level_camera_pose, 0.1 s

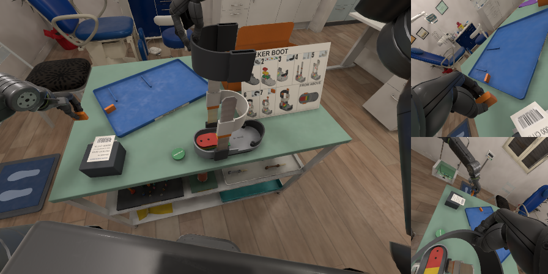R -31 177 387, 11 99 -3, -95 12 27, 0, tips 13 33 104, 20 42 105, 5 44 105, -8 36 47, -19 35 42. L -450 420 402, 0 100 1, 18 1 -98, 9, tips 12 -28 104, 20 -48 106, 5 -50 105, -9 -36 47, -18 -35 42. Base. Head 8 54. Camera 606, 0 81 59, 100 0 0
R492544347511599497405512527000t500500500i500500500m500500500r500500500l500500500 L388605351500600501518501402009t500500500i500500500m500500500r500500500l500500500 B500500500 E500500

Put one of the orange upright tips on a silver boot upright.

R492544347512599497405512527001t508534479i492478487m499488493 L387605351500600501518501402000t503479492i498512495m499509495 B507480538
